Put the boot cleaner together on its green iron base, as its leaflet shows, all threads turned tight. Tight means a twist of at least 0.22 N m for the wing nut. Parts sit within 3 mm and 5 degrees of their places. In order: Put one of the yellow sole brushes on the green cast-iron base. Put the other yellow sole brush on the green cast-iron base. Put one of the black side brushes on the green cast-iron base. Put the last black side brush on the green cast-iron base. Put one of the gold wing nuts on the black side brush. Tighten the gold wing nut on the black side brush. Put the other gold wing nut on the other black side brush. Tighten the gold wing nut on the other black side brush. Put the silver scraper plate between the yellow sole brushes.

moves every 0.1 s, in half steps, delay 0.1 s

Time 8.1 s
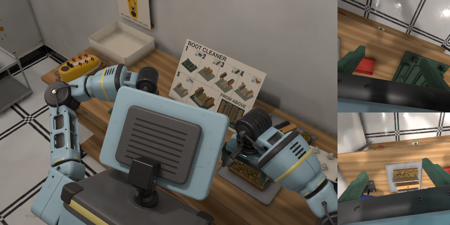C545 R553715398500600499416500555110e596687341 L479736467500600501416500554110e404699466

hold
B501501500
B503504501
B507508502
B511512504
B514516505
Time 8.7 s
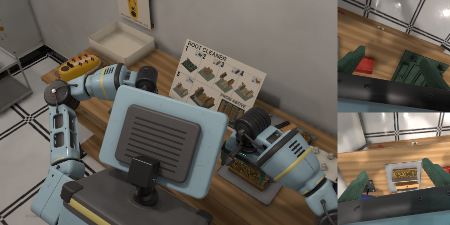C545 R552715400500600499416500554110e595687343 L478735469500600501416500554110e403699468

B516520505
B519524506
B522526507
B525529508
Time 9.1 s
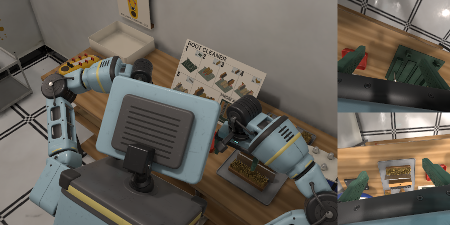C545 R548715412500600499415500553110e592687356 L473736480500600501415500553110e397699478

B526531509
B528533509
B530535510
B530536510
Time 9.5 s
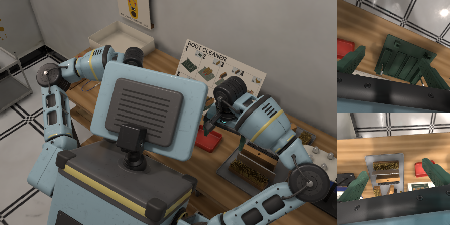C545 R540715432500600499414500551110e586687377 L464736498500600501414500550110e388699493

B531537510
B531538510
B532538510
B532537510
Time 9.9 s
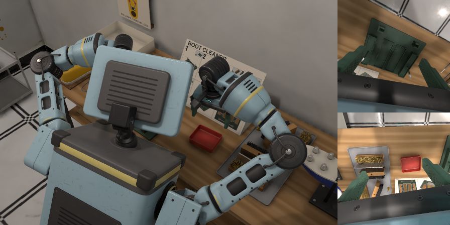C545 R531715455500600499412500548110e578687401 L452736518500600501412500548110e377699512

B531536510
B529535510
B527533509
B526531509
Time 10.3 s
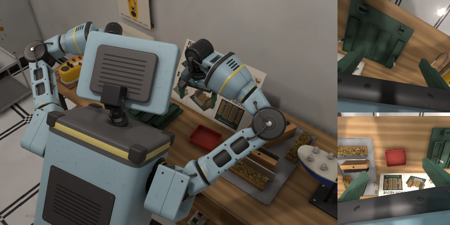C545 R521716478500600499411500545110e570687425 L440736539500600501411500545110e365699529

B524529508
B522526507
B519523506
B516519505
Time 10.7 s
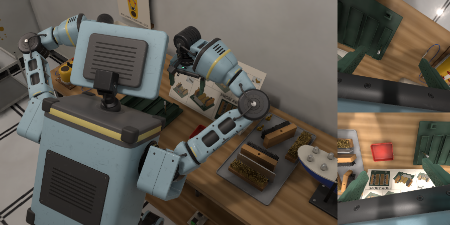C545 R512716495500600499410500543110e562687444 L430736554501600500410500543110e356699543

B513516504
B510512504
B507508503
hold
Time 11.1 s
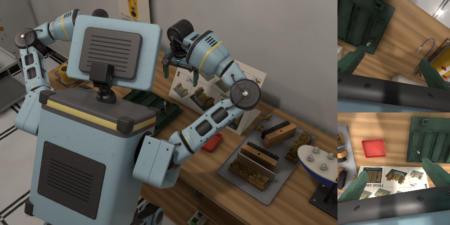C545 R507715505500600499409500542110e558687455 L424736563501600500409500541110e350699550

hold
hold
hold
hold
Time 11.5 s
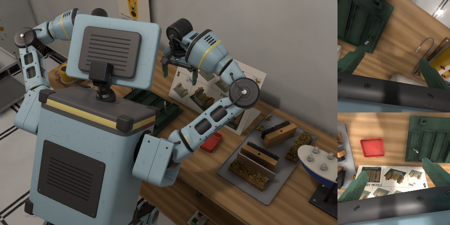C545 R507715506500600499409500542110e558687456 L424736563500600501409500541110e349699551

R519512497500506500460 L489508492
R540526492500516500460 L475514480
R559540484500532500460 L460524468
R572548480500544500462 L447530460
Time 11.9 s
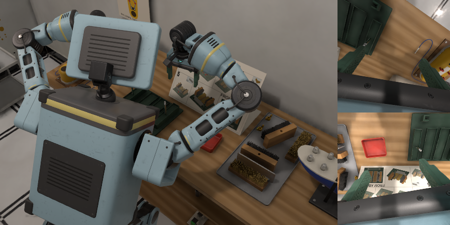C545 R511718505500600499412500547091e560690453 L421737561500600501409500541110e346701551

R578552475500550500500e536538433 L440536455
R579554469500552500500 L438536452
R578554463500552500500 L440536453498500502500e440524469
R577556461500552500500 L446532458
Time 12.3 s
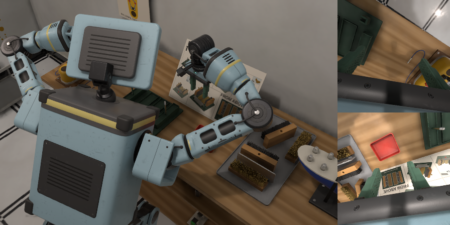C545 R527730499499600499434500575053e568699439 L408745552501600501409500541110e333707546

R573556456500552500500 L460524470
R570554452500552498500 L475516480
R566554447500552498500 L487506490
R563556443500552500500
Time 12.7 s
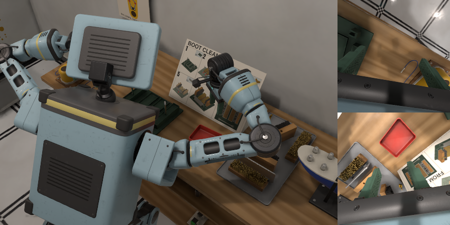C545 R544742489499600500469500595053e573711423 L399751545500600500409500541110e324711540

R560556438500552500500 L500500500
R554556435500552500500
R548554432500552500500
R547554430500552500500
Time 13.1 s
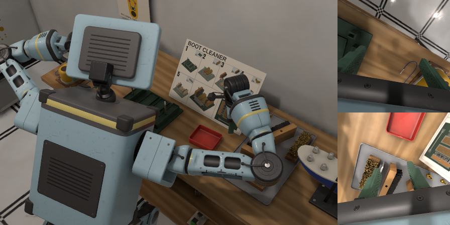C545 R557755476499600500509500600053e572723404 L399751544500600500409500541110e323711540

R541554427500550498500
R537554425500550498500
R531550428500548500500e455530423
R526544435500542500500e455518433
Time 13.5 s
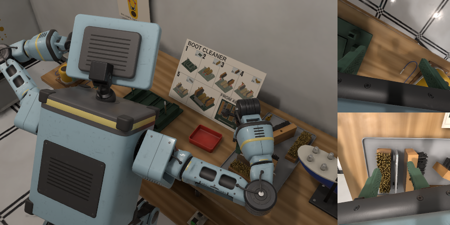C545 R566767459500600500547500588053e564734385 L399751544500600500409500541110e323711540

R517532454498526500500
R508518473498510500500
R504508488
hold
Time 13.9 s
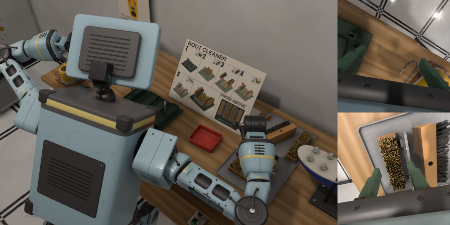C545 R570775448500600500565500576053e557736375 L399751544500600500409500541110e323711540

hold
R512506488
R522514475
R520524475502500500500
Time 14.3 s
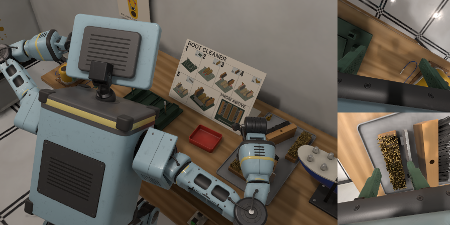C545 R571775447500600500565500576053e556737374 L399751545500600500409500541110e323711540

R513532484
R507534493
R502536498
R500536500
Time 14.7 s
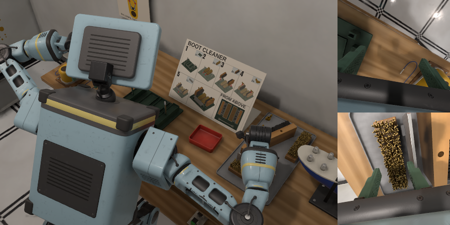C545 R574782443500600500565500576053e553737370 L399751544500600500409500541110e323711540

R500534500
R500532500
R498538500e498506498
R498538498
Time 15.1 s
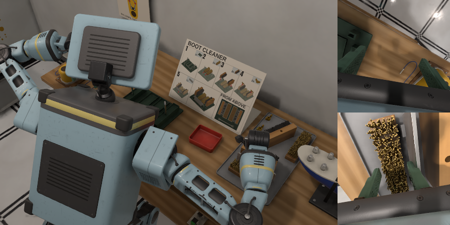C545 R574787443502600502565497576053e552737369 L398751544500600500409500541110e323711540

hold
R497536495
hold
R497532495
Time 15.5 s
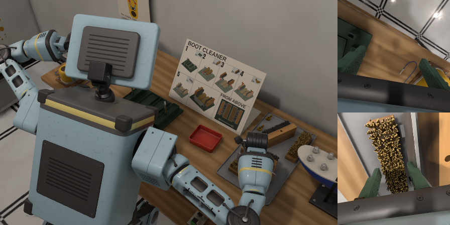C545 R574787443504600505565493576053e550738368 L398751544500600500409500541110e323711540

R497516495491500509500
R497500495493500507500
R498496498502500498500
R498498500511500492500
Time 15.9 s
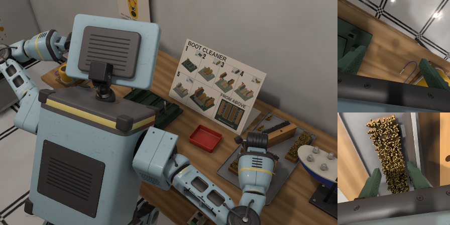C545 R574787443503600504565495576053e550738368 L399751544500600500409500541110e323711540

R496498497509500493500
hold
hold
hold
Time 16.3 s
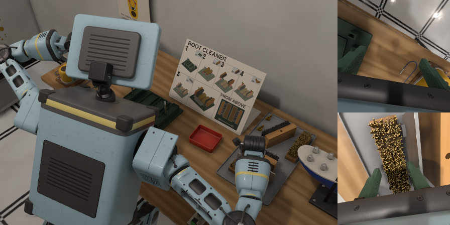C545 R574787443508599510564487575053e547739364 L399751544500600500409500541110e323711540

R500500500
R500504500
R500510500
R502512500e498506498
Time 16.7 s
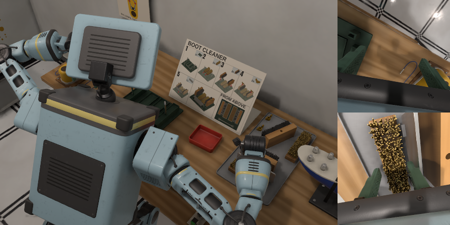C545 R574787443508599510564488575053e547739365 L399751544500600500409500541110e323711540

R502512500e501506504
R500510500
R500510500498500502500
R498510500495500503500
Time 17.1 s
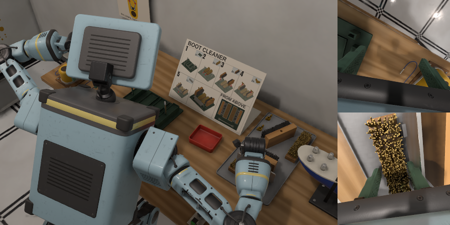C545 R574790443507599509565488575053e547740365 L399751544500600500409500541110e323711540

R498508500493500507500
R498506498489500508500
R498504498486500510500
hold
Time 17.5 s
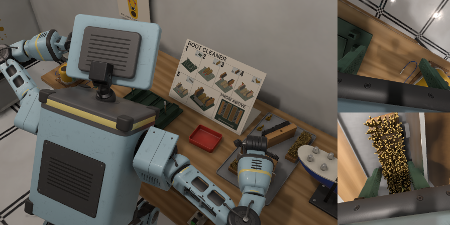C545 R574792442502600502565497576053e550738367 L399751544500600500409500541110e323711540

R498500498
R498500498
R500500500
hold
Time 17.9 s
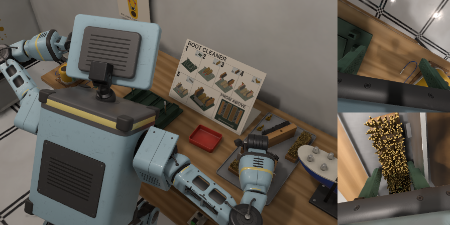C545 R573792442500600500565500576053e551737369 L399751544500600500409500541110e323711540

hold
R500500500500500500460
R500500500500500500460
R500500500500500500460
R500500500500500500490
R500486500500500500490
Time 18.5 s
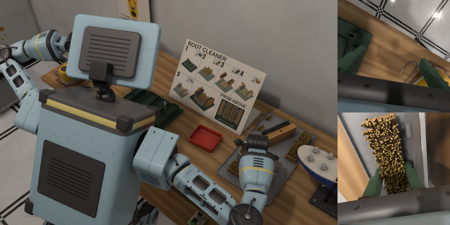C545 R574792442500600500565500576043e551737369 L399751544500600500409500541110e323711540

R500462500500500500490e502502502
R495434507e509504509
R489412519 L500500500
R479408535500506500500e535472536
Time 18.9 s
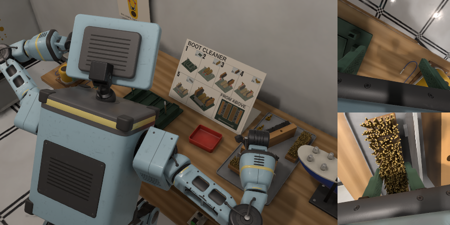C545 R573784443500600501565499576043e552738369 L399751544500600500409500541110e323711540

R466416556500516500500
R455432570500522502500
R450446580500526502500
R445458583500530502500
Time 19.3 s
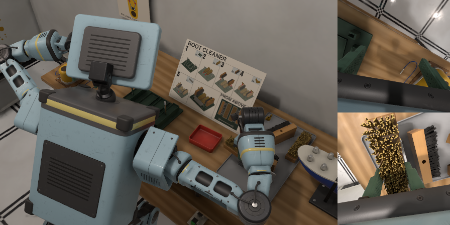C545 R566765454500600501573499569043e561732381 L399751544500600500409500541110e323711540

R441466584500532502500
R437472586502532500500
R435478585502532500500e527466603
R431484583502532502500e519464602
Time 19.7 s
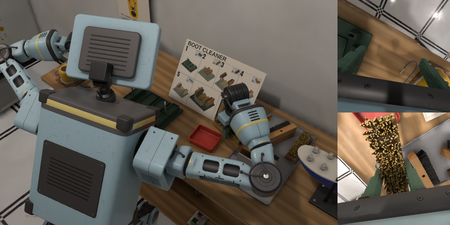C545 R554757473501600500587499550043e571725402 L399751544500600500409500541110e323711540

R429488583502532502500e510464609
R427490582500532502500e504468612
R426492580500532500500e494464610
R424496578502532500500
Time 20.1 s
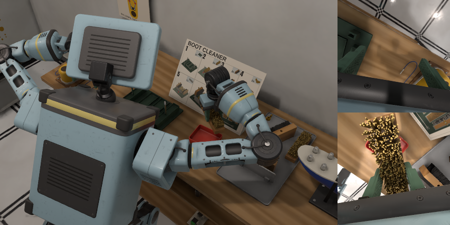C545 R538754492500600500596500527043e574717427 L399751544500600500409500541110e323711540

R422498573502532502500
R419498571502532502500
R417500571500532500500
R415502570500532500500e455478599
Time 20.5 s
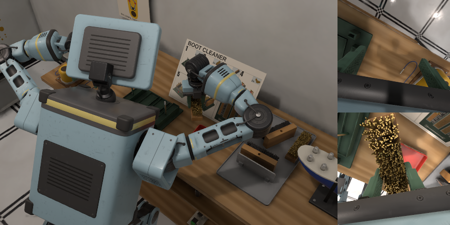C545 R521754509500600500600500503043e569711451 L399751544500600500409500541110e323711540

R413504568502532502500e448478591
R414506564502532502500e443480585
R412508562500532500500e437484582
R410512560500532500500e432490579
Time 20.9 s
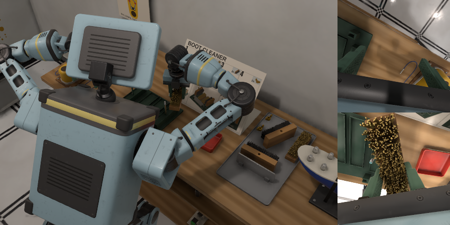C545 R502755524500600500598500478043e558706472 L399751544500600500409500541110e323711540

R411516558502530502500e429496572
R407520555502530502500e423500570
R407524553500532500500e420502563
R412534550500530500500
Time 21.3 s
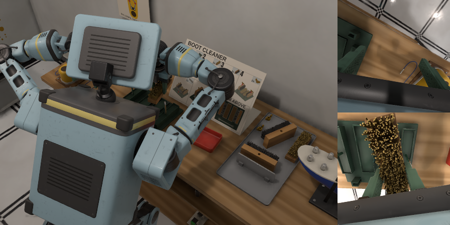C545 R481758537500600500589500455043e541705489 L399751544500600500409500541110e323711540

R415544544502528500500
R426556536502522502500
R448566527502514502500
R471558516
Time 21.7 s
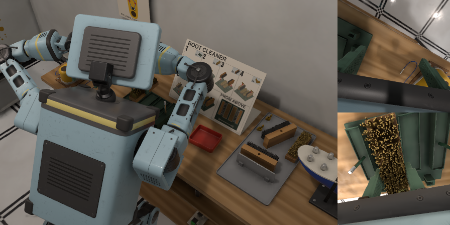C545 R462768547500600500578500438043e523709501 L399751544500600500409500541110e323711540

R489536506
R498516502500500500500
R502506500
hold
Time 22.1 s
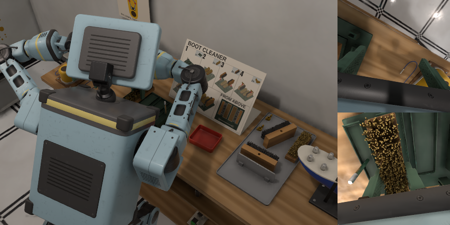C545 R458777549500600500576500436043e520714504 L399751544500600500409500541110e323711540

hold
hold
hold
R508490499
R516482498
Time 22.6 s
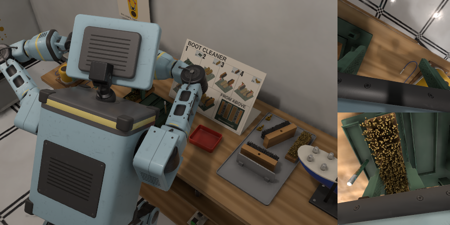C545 R458777549500600500576500436043e520714504 L399751544500600500409500541110e323711540

R516494498
R512512498
R508514499
hold
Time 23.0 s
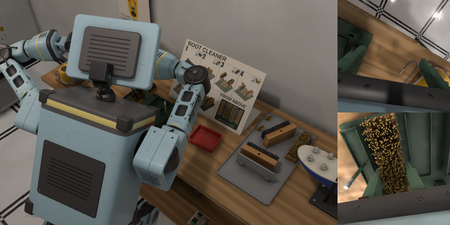C545 R462777548500600500576500436043e522714502 L399751544500600500409500541110e323711540

hold
hold
R500520500
R500540500
R500546500
